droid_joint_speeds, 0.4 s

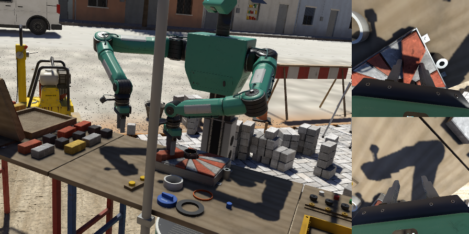R joints 93 58 -120 113 -100 64 -82, 500 -311 150, 0 0 -100, -65 -76 0, 54. L joints 72 11 -104 98 -110 76 50, 461 -50 87, 0 1 -100, -65 -76 0, 40. Torso joints 810. Base. Camera 1891 610 748, -87 -39 -30, -44 89 9

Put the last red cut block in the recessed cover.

[0.00, 0.00, 0.00, 0.00, 0.00, 0.00, 0.00, 0.51, -0.07, -0.02, -0.04, -0.09, -0.06, -0.06, -0.03, 0.73, 0.000, 0.000, 0.000, 0.000]
